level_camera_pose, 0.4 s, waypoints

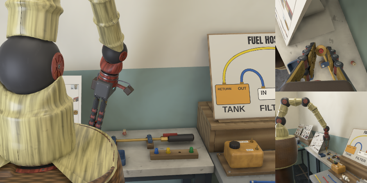R -146 649 1368, -25 96 9, 28 -1 96, 27. Camera 748, 0 36 93, 100 1 0
R464662592475596509528499596027

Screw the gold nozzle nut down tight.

R463662591488597523589500546000
